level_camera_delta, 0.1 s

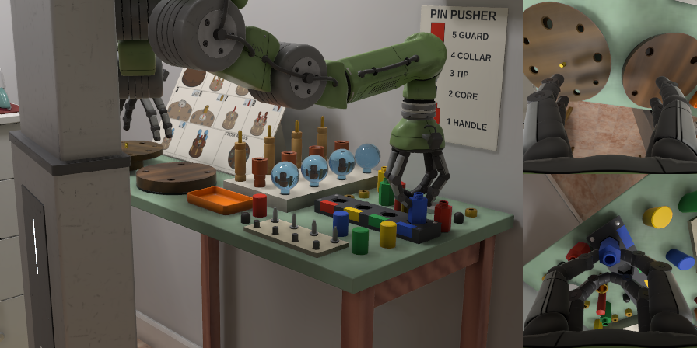R 279 383 1297, 0 100 0, -98 0 -21, 21, tips 18 -18 145, 18 19 145, -18 5 141, -18 -5 141. L -283 338 1710, 0 100 0, 77 0 -64, 126, tips 18 74 147, 18 -74 147, -18 -74 147, -18 74 147. Base. Camera 448, 0 25 97, 100 0 0

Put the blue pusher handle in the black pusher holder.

R500506500500500500486t500534480i500453469m500467476r500533476 L500500500 B500500500
